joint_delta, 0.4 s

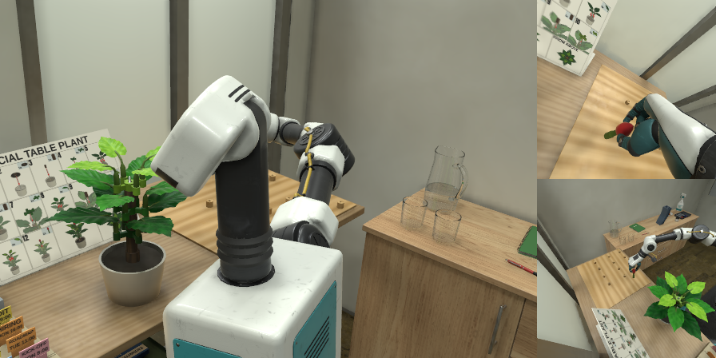R joints -28 105 44 -42 41 156, 441 -741 174, 0 0 -100, 86 -50 0, 10, tips 15 30 124, 15 66 125, 7 44 67, -10 40 59, -21 40 53. Torso joints 273. Base. Camera -237 531 823, 37 -84 -40, -90 -43 6

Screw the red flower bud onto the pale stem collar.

R617572500462636495490t502520493i503479493m500500497r500501498l500501498 B500500500
